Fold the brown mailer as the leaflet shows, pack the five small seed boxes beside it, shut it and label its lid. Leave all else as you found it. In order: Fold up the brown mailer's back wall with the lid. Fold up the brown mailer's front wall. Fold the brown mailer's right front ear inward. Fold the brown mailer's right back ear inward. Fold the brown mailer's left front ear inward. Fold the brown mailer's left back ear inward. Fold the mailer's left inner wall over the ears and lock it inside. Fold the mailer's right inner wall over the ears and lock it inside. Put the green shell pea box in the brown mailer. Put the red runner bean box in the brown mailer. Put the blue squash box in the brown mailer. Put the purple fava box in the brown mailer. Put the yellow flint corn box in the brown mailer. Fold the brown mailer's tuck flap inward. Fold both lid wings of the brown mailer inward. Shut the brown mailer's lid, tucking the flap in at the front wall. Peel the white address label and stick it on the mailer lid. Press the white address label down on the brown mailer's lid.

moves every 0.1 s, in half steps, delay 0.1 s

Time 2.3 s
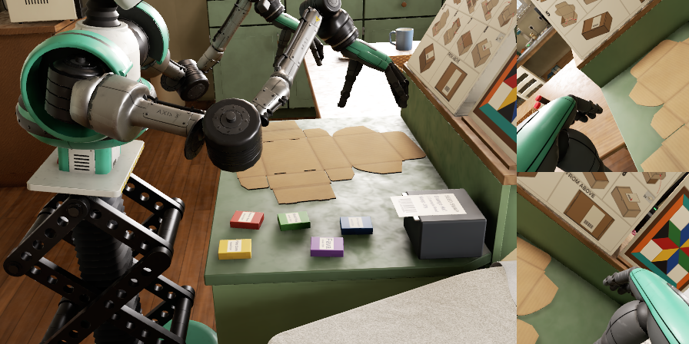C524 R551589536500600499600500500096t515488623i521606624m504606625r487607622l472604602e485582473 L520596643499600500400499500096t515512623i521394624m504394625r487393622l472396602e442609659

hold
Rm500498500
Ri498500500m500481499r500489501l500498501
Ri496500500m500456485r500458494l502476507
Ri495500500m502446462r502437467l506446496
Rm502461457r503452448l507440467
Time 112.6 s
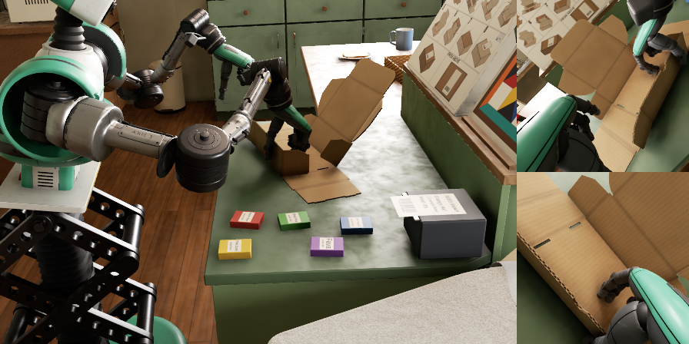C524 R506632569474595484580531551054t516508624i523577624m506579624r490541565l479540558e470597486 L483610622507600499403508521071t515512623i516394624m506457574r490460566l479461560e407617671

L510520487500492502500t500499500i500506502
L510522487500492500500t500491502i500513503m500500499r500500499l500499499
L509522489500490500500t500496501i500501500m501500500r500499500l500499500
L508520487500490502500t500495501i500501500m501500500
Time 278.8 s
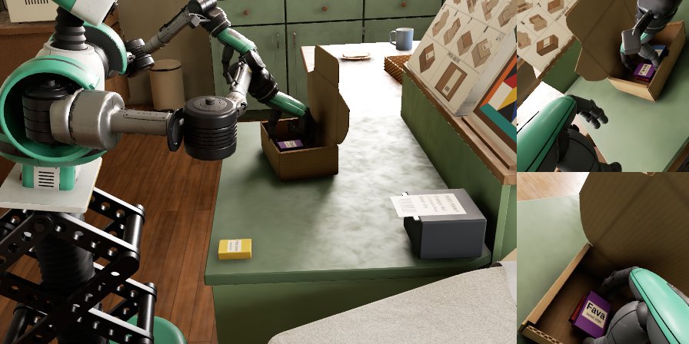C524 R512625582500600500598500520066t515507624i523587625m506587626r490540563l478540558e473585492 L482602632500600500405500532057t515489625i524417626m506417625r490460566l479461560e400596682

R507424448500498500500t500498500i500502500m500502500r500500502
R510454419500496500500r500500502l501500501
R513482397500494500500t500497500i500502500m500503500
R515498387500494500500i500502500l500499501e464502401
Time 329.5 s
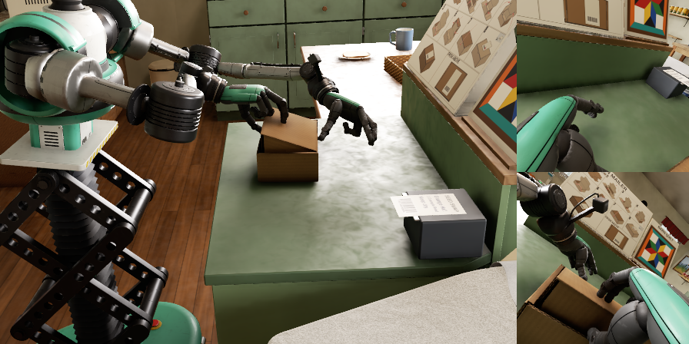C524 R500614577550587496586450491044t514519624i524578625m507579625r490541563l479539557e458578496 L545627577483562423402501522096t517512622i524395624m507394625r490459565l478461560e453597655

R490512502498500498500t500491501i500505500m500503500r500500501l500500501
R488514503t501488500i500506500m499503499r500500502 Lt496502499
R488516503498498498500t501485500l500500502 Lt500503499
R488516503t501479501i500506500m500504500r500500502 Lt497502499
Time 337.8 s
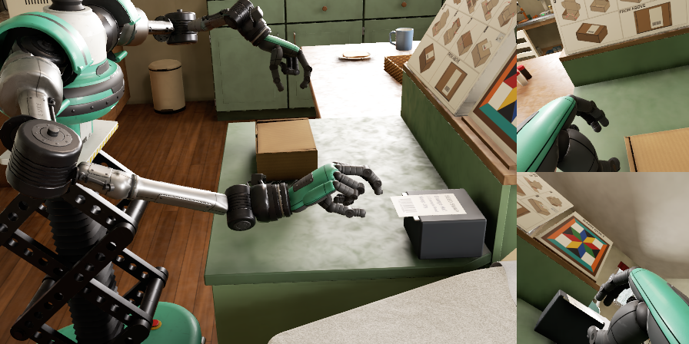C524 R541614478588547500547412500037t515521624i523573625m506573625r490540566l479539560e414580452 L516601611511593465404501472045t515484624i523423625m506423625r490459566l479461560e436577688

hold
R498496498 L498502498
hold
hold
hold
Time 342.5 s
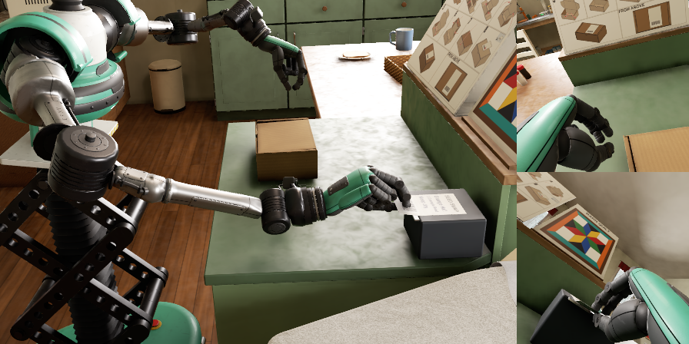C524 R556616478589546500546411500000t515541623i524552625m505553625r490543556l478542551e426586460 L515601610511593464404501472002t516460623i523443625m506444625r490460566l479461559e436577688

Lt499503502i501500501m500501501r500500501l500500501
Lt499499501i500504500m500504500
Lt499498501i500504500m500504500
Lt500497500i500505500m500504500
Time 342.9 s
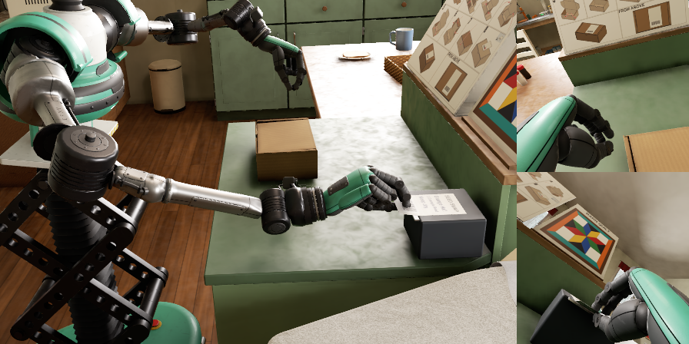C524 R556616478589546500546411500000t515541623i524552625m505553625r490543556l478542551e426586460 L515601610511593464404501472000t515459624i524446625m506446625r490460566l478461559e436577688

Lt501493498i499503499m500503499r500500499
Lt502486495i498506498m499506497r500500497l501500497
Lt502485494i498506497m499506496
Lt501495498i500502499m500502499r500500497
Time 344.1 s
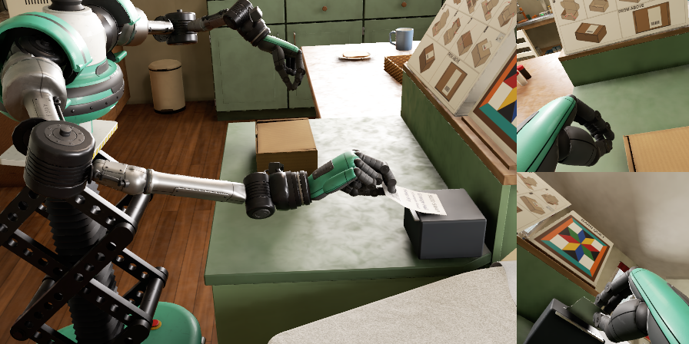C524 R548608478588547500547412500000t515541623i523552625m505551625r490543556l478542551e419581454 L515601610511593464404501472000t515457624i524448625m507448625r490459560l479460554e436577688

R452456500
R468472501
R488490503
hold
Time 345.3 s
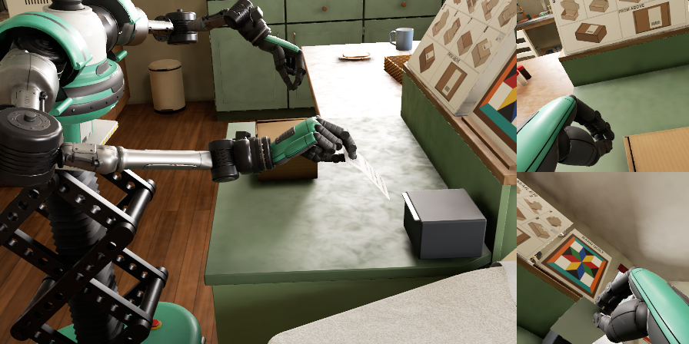C524 R533597492588548500548412500000t515541623i522552625m505551625r490543556l478542551e409573449 L515601610511593464404501472000t515457624i524448625m507448625r490459560l479460554e436577688

R458490598500498498500
R460498598
R460500600500498496500e535524516
R460502600500500494500t500514495
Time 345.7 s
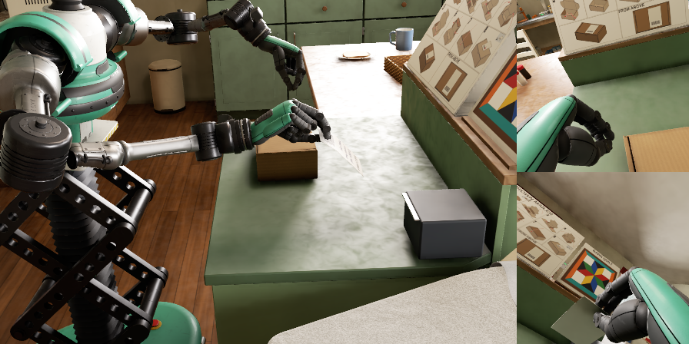C524 R524596513588547501547412500000t515541623i522552625m505551625r490543556l478542551e412576450 L515601610511593465404501472000t515457624i524448625m507448625r490459560l479460554e436577688

R462502600500500494500
R462506600500498494500
R462504600500498494500e550544544
R463506602500498494500e552546552
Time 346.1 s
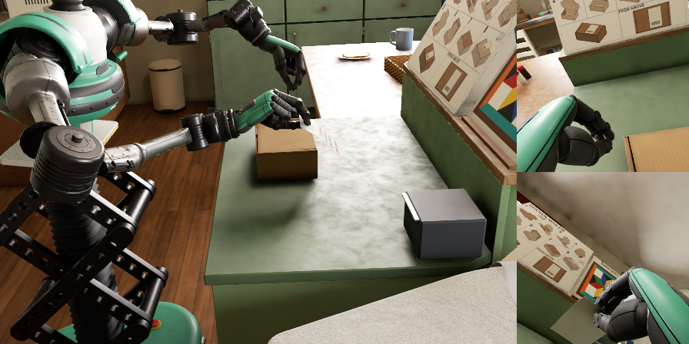C524 R516597533590543501543410500000t514541623i522552625m505551625r490543556l478542551e421584456 L515601610511593464404501472000t515457624i524448625m507448625r490459560l479460554e436577688

R463504602500500494500e553548560
R462506600500500494500e549552566
R462504600500498494500e545550572
R462504600500498494500e542548578
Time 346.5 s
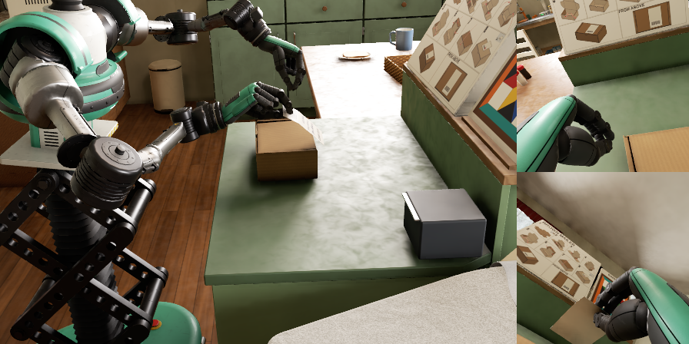C524 R508598554592540501540408501000t514541623i522552625m505551625r490543556l478542551e432594468 L515601610511593465404501472000t515457624i524448625m507448625r490459560l479460554e436577688

R464504594e536542578
R477502559
R491500522500498498500
hold
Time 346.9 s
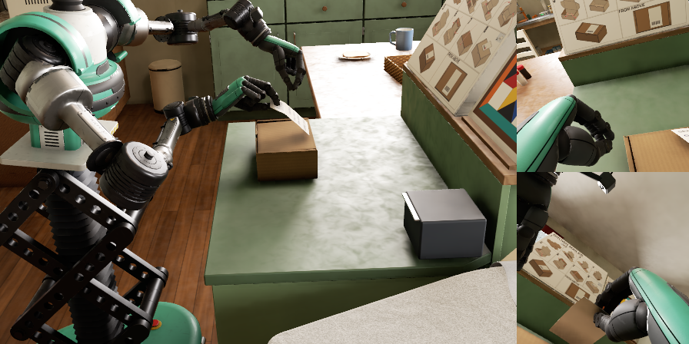C524 R502599570593538502538407501000t514541623i522552625m505551625r490543556l478542551e439603483 L515601610511593464404501472000t515457624i524448625m507448625r490459560l479460554e436577688

hold
hold
R500500500
R500502500
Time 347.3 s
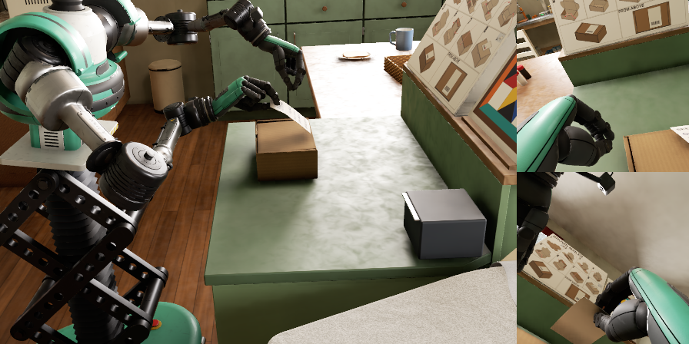C524 R502599570593537502537407501000t514541623i522552625m505551625r490543556l478542551e439603483 L515601610511593464404501472000t515457624i524448625m507448625r490459560l479460554e436577688

hold
hold
hold
R500512500 L502504462e527504479
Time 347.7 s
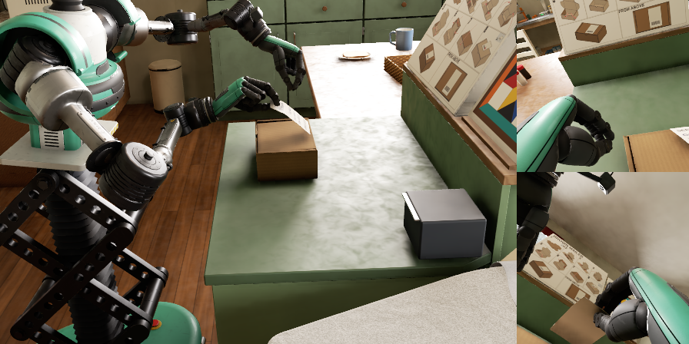C524 R502599570593537502537407501000t514541623i522552625m505551625r490543556l478542551e439603483 L515601610511593464404501472000t515457624i524448625m507448625r490459560l479460554e436577688

R500526500 L505510424
R498530498500502502500 L508514404
R496528498500502506500 L508514406
R492524500500500510500 L506516416
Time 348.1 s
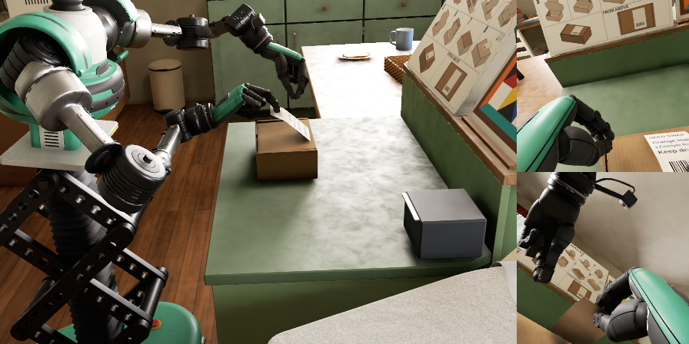C524 R502604570593538502538407501000t514541623i522552625m505551625r490543556l478542551e438604483 L517604595511593465404500472000t515457624i524448625m507448625r490459560l479460554e444580680

R490520500501498514500 L503518430
R490518500499500516500 L501520444
R492518500499500518500 L500522452e520508465
R492518500499500518500 L500524458
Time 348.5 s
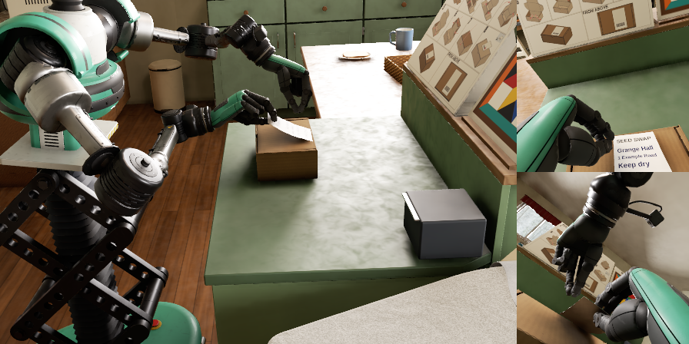C524 R500609570588547502547412501000t514541623i522552625m505551625r490543556l478542551e436605483 L517608581511593465404500472000t515457624i524448625m507448625r490459560l479460554e453584668

R494516500501500518500e500498500 L500522462
R496510500e502496500 L499516476
R498504500500500504500
Rt499514494i499490496
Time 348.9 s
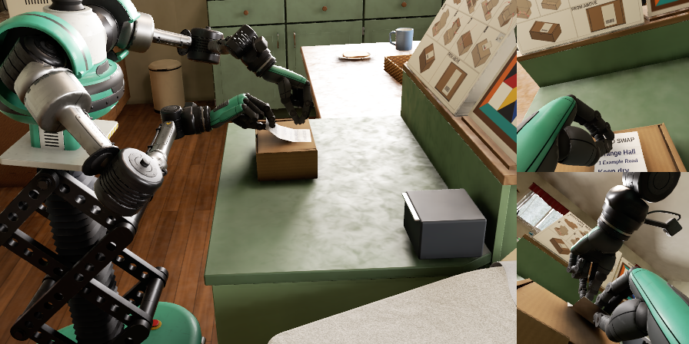C524 R499612570583555502555417501000t514541623i522552625m505551625r490543556l478542551e436605483 L517612575511593465404501472000t515457624i524448625m507448625r490459560l479460554e456585662

hold
hold
hold
hold
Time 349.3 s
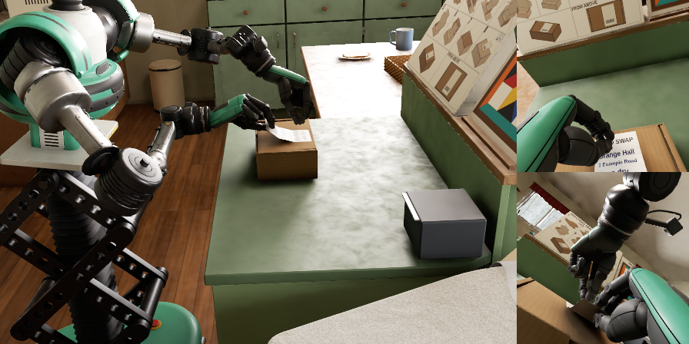C524 R499612570583556502556417501000t514541623i524551624m505551625r490543556l478542551e436605483 L517612575511593465404501472000t515457624i524448625m507448625r490459560l479460554e455586662

L502498502
hold
hold
hold
L502512494
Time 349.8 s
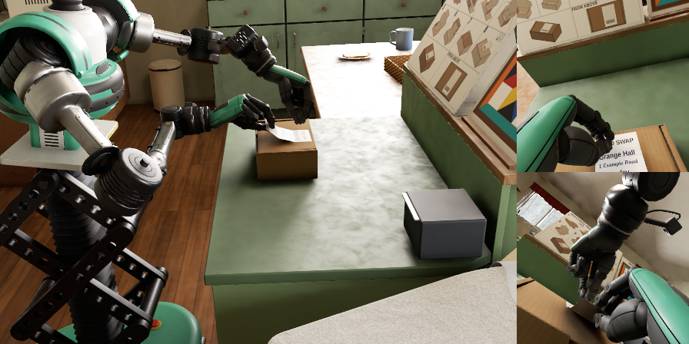C524 R499612570583556502556417501000t514541623i524551624m505551625r490543556l478542551e436605483 L518612575511593465404501472000t515457624i524448625m507448625r490459560l479460554e455585663

L506524490
L506530490
L502526492
L500522496
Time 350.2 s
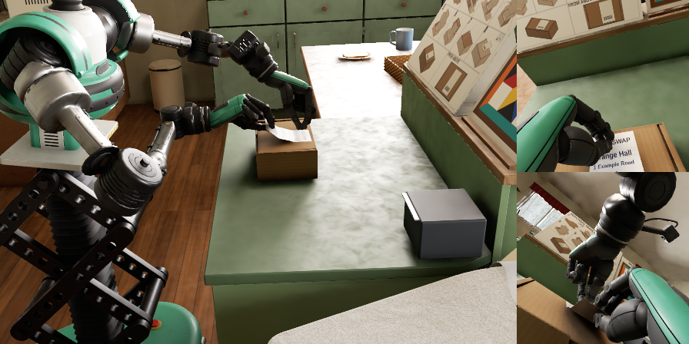C524 R499612570583556502556417501000t514541623i524551624m505551625r490543556l478542551e436605483 L519616573511593465404501472000t515457624i524448625m507448625r490459560l479460554e455587661

L500516500
hold
L498514500500500502500
hold
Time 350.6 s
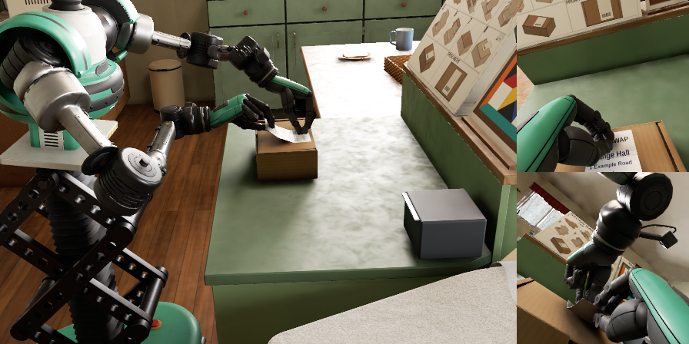C524 R499612570583556502556417501000t514541623i524551624m505551625r490543556l478542551e436605483 L519618573512593464404501472000t515457624i524448625m507449624r490459560l479460554e455588661

hold
Rt500507498i498495498m500495498 Lm499500501
Rt501500500i500499500m500499500
Rt500499500i500501500m500501500
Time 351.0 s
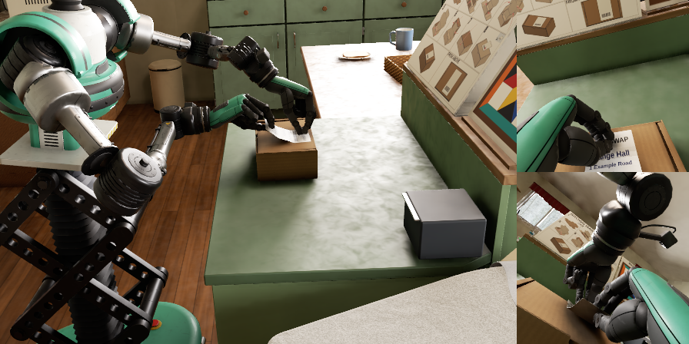C524 R499612570583556502556417501000t514541623i524551625m505551625r490543556l478542551e436605483 L519618573512593464404501473000t515457624i524448625m506449624r490459560l479460554e455588661

Rt500499500i500502500m500502500 Lm500500501
Rt500498500i500503500m500503500
Rt500497500i500503500m500503500
Rt500491500i500508500m500509500r500498504l501498502
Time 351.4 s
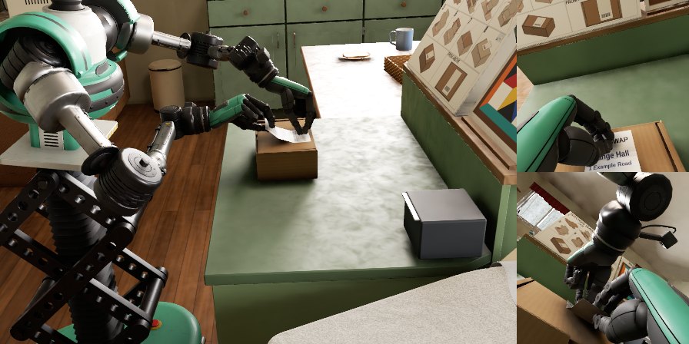C524 R499612570583556502556417501000t514539624i524553625m505553625r490543556l478542551e436605483 L519618573512593464404501473000t515457624i524448625m506449623r490459560l479460554e455588661

Rt500490500i500508500m501508500r500499503l501498503
Rt501490500r500498506l501498506
Rt501493500m501502500r500500504
Rt501496501i500501501m501501500r500500504 Lm500499501
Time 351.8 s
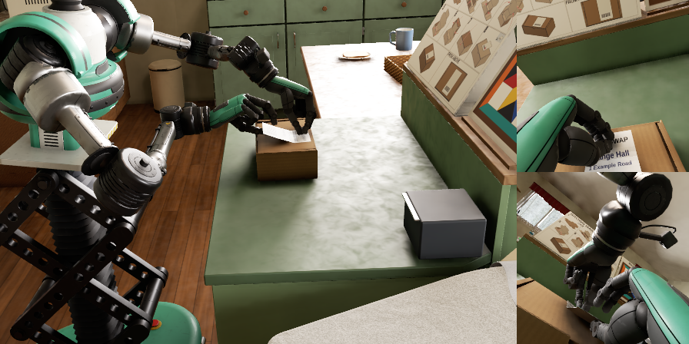C524 R499612570583556502556417501019t515528624i524562625m505562625r490542560l479539555e436605483 L519618573512593464404501473000t515457624i524448625m506449623r490459560l479460554e455588661

Rr500500502l500500502 L498512502t501497499
R496498500t500501500r500500502l500500502
R492496500t500502500
R486494501t500503500r500499501
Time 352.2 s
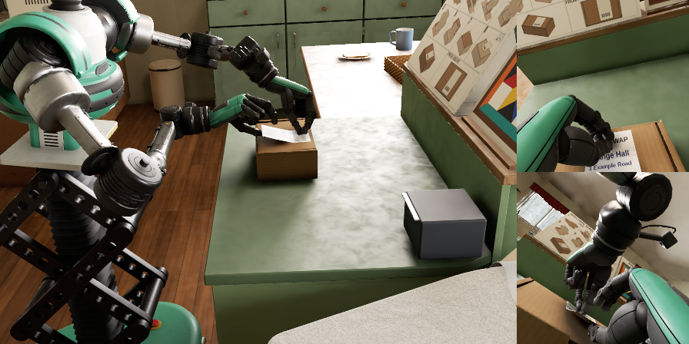C524 R499612570583556502556417501023t515525624i524563626m506563625r490541564l479539559e436605483 L519618573511593464404501473000t515457624i524448625m506449623r490459560l479460554e455588661

R482492501r500499501
R476492499t500502500
R470492499t500502500 Lt500493497i499503499m500498502r500500501l500500501
R466492500t499502500r500500501 Lt501485494i498506498m500501501r500499500
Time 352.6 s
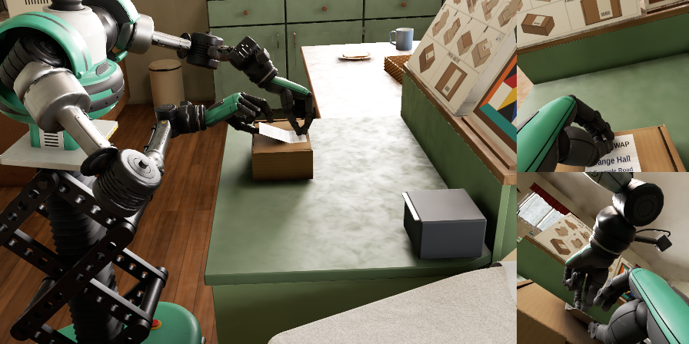C524 R496611570583556502556417501021t516527625i524563626m506563625r490541565l479539559e435606483 L518618573511593464404501473000t516458624i524448625m506452622r490459560l479460554e455588661

R464492502t499502499 Lt501479492i498509497m500503500r500499498l500500499
R464492502e498504500 Ll500499498
R466492500e498502500 Li498509496m500502500r500499497
R476496499t500501500e498502500 Ll500499498
